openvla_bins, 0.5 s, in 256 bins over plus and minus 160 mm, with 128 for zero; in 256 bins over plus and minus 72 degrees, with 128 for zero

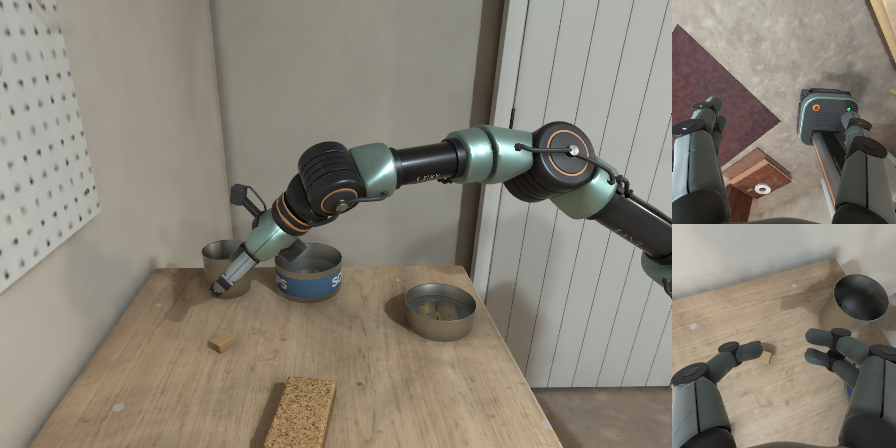R -160 77 695, -65 57 50, 29 -43 86, 42, tips 0 -30 129, 12 29 131, -12 29 131. L 760 435 123, 1 92 39, -72 -27 64, 126, tips 0 75 145, 12 -74 147, -12 -74 147. Camera 446, 0 -92 -39

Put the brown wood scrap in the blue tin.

138 177 110 130 138 128 84 128 128 128 128 128 128 128 128 128 128 128 128 128 128 128 255 128 128 128 128 128 128 128 128 128
